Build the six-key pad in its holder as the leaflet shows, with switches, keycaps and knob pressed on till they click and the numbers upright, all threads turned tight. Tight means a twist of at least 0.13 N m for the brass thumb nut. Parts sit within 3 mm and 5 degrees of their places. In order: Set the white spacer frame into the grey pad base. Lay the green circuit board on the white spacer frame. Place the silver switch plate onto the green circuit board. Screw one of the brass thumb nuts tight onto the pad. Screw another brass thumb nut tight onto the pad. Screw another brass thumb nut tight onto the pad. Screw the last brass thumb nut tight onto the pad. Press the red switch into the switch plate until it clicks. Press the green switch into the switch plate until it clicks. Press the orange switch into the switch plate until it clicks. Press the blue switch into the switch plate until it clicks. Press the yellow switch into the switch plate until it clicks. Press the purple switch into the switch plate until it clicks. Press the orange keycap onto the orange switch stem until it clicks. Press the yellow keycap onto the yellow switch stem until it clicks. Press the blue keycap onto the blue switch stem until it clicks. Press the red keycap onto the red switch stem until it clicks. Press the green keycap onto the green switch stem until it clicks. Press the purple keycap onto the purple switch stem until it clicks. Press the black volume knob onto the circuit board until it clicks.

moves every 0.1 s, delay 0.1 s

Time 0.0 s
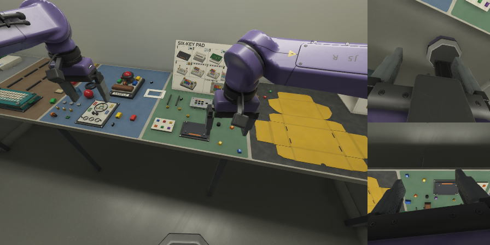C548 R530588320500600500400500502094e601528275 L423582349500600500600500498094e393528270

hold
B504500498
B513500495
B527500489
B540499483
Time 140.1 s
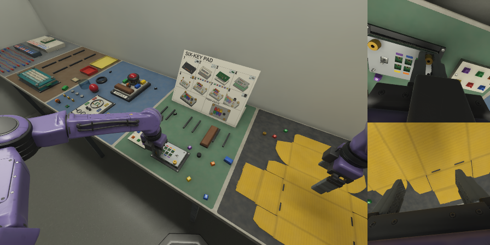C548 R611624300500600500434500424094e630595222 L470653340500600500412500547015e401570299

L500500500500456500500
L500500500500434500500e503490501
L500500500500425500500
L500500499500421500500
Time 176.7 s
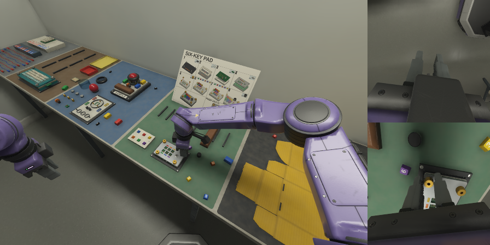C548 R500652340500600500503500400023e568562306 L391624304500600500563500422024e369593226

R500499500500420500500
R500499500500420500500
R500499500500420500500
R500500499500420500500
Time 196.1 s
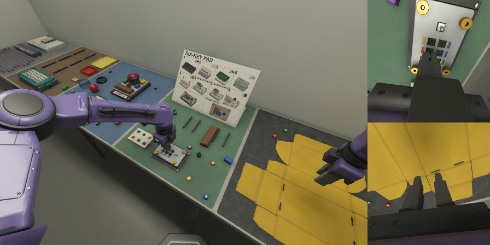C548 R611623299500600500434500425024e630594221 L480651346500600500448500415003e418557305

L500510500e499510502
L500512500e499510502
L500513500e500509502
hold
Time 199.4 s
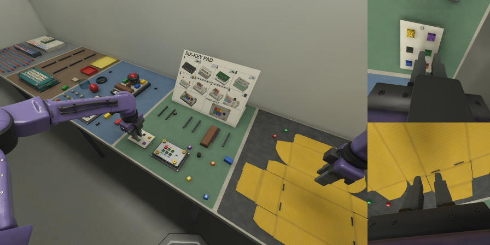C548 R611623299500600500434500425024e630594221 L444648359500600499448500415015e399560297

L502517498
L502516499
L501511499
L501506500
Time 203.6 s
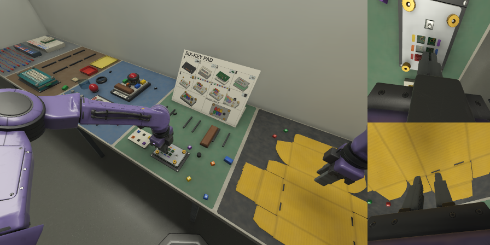C548 R611623299500600500434500425024e630594221 L477651342500600500448500415003e414555303

L500501499
L500501500
L500501500
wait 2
L500504500
L500507500e500507502
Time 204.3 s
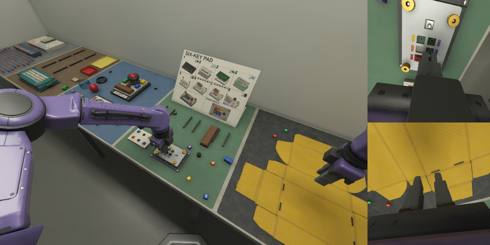C548 R611623299500600500434500425024e630594221 L477651342500600500448500415003e414555303

L500510500
L500512500
L500513500
hold
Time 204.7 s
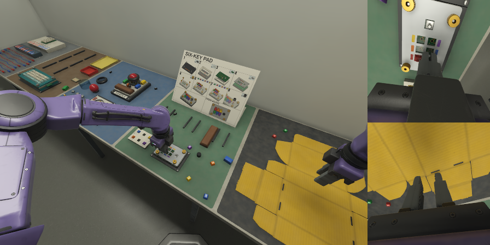C548 R611623300500600501434500425024e630594222 L477652343500600501448501415003e414557305

hold
hold
L500506500
L500501500499500500510
L500499500499500500507
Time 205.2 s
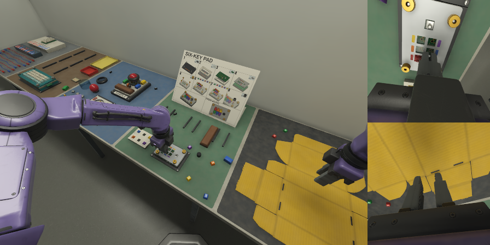C548 R611623300500600501434500425024e630594222 L477652343500600501448501415003e415557305

hold
hold
hold
hold
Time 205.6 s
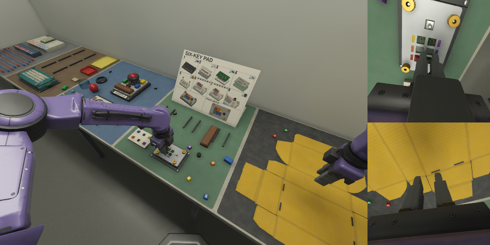C548 R611623299500600500434500425024e630594221 L477651342499600500448500415010e415556304

hold
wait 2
L498492500
L494484502
L481481510
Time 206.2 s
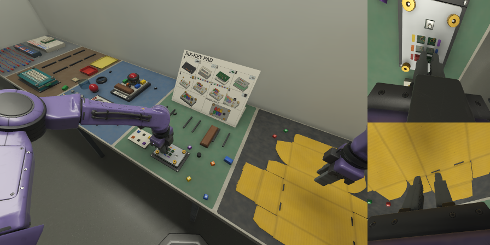C548 R611623299500600500434500425024e630594221 L477650342500600500448500415010e414555303

L466483518e476500490
L450489527
L439493532500500500503
L433497535
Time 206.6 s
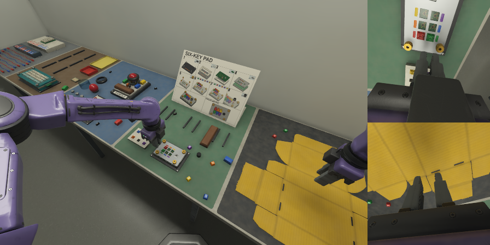C548 R611623299500600500434500425024e630594221 L467645348500600500448500415010e408555301

L433500535500500500504
L439503532e480515492
L446506527
L458509521
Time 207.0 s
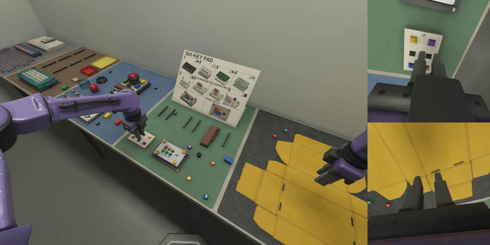C548 R611623299500600500434500425024e630594221 L444645359500600500448500415015e398559296

L470510515
L483508509
hold
hold
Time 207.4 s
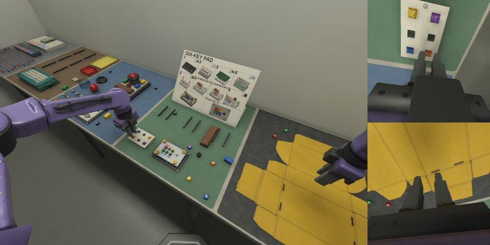C548 R611623299500600500434500425024e630594221 L437648363500600500448500415015e397561296

hold
hold
L501507499500500500494
L503514498
L503518498
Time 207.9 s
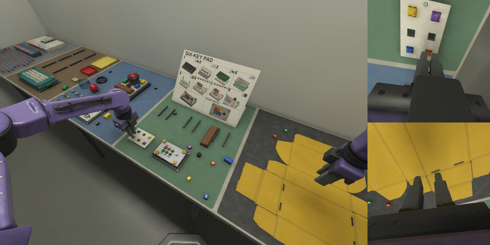C548 R611623299500600500434500425024e630594221 L437649363500600500448500415008e397562296

L502517499
hold
hold
L500502500
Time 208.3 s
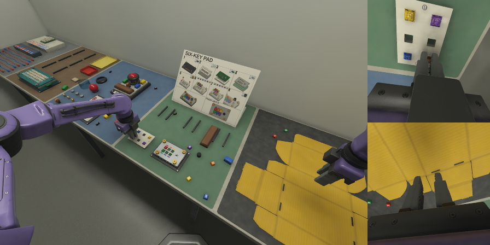C548 R611623299500600500434500425024e630594221 L437654363500600500448500415008e398564297

hold
L500500500500500500492
L500500500
hold
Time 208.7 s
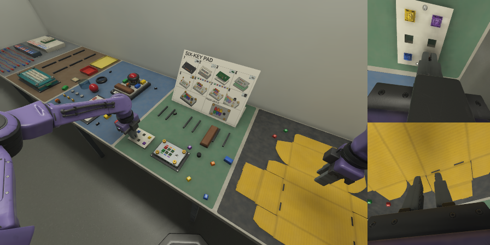C548 R611623299500600500434500425024e630594221 L437654363500600500448500415003e398564297

hold
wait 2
L501491500
L504482498
L518475492
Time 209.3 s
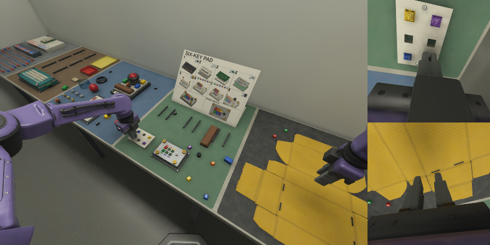C548 R611623299500600500434500425024e630594221 L438653363500600500448500415003e398564297

L535475485e505485500
L553480478e514484505
L565488473e522487510
L573495469e529488513
